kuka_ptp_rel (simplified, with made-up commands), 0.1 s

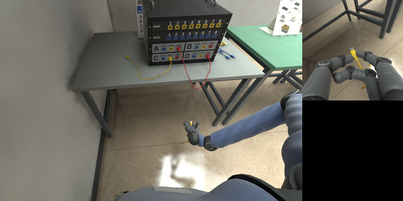R joints 61 52 -135 109 42 -69 -148, 625 -402 414, 71 -28 -65, -59 -74 -32, 0, tips 0 -8 169, 15 18 176, -15 -25 119. Torso joints 552. Base. Head -7 49. Camera 131 -16 1364, 64 -8 -76, -13 -99 0

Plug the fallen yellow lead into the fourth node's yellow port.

PTP_REL {A1 -0.05, A2 0.01, A3 0.10, A4 0.00, A5 -0.02, A6 0.00, A7 -0.05}
SET_torso({t1 10.3})
